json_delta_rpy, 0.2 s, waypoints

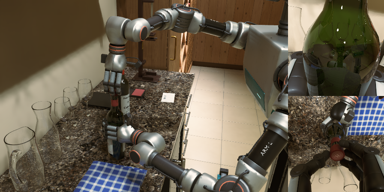R 669 68 318, 9 4 -100, 12 99 5, 27, tips 0 -21 144, 23 14 145, 0 24 147, -23 14 145. L 706 48 151, 82 -58 0, -58 -82 0, 22, tips 0 25 143, 23 -14 143, 0 -14 143, -23 -15 143. Base. Camera 493 1013 758, 6 -90 -44, -100 -7 0

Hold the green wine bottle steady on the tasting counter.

{"right": {"position": {"x": 0.0, "y": 0.0, "z": -7.0}, "rotation": {"roll": 0.0, "pitch": -0.1, "yaw": 0.0}, "grip": 0.10, "thumb": {"thumb_x": 0.0, "thumb_y": 6.1, "thumb_z": -2.1}, "index": {"index_x": 0.0, "index_y": 0.8, "index_z": 0.1}, "middle": {"middle_x": 0.0, "middle_y": -11.9, "middle_z": -3.1}, "ring": {"ring_x": 0.0, "ring_y": 0.8, "ring_z": 0.1}}, "left": {"position": {"x": -0.3, "y": -0.1, "z": 0.8}, "rotation": {"roll": 0.0, "pitch": 0.1, "yaw": 0.1}, "grip": 0.05, "thumb": {"thumb_x": 0.0, "thumb_y": -27.9, "thumb_z": -11.9}, "index": {"index_x": 0.0, "index_y": 8.2, "index_z": -2.2}, "middle": {"middle_x": 0.0, "middle_y": 9.8, "middle_z": -2.4}, "ring": {"ring_x": 0.0, "ring_y": 9.9, "ring_z": -2.4}}}
